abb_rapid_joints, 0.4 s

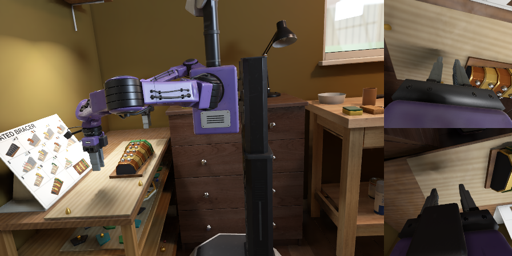R joints 126 61 48 115 -53 -89 -113, 454 -276 130, 0 0 -100, -9 100 0, 53. L joints 103 54 68 106 67 92 27, 495 239 97, 0 0 -100, 8 -100 0, 27. Torso joints 691. Base. Camera -12 1118 444, 15 -96 -24, -99 -13 -8
T_ROB_R: MoveAbsJ [125.6,61.4,48.0,115.3,-52.9,-89.0,-112.6], vmax, fine, tool0;
T_ROB_R: g_MoveTo 52.9;
T_ROB_L: MoveAbsJ [103.1,54.4,67.8,105.6,66.7,91.8,26.6], vmax, fine, tool0;
T_ROB_L: g_MoveTo 27.5;
Set_torso [691.0];
Set_base [0.0,0.0,0.0];

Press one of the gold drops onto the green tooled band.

T_ROB_R: MoveAbsJ [125.7,61.4,48.0,115.3,-52.9,-89.0,-112.5], vmax, fine, tool0;
T_ROB_L: MoveAbsJ [103.9,64.5,63.1,96.6,67.6,89.7,8.4], vmax, fine, tool0;
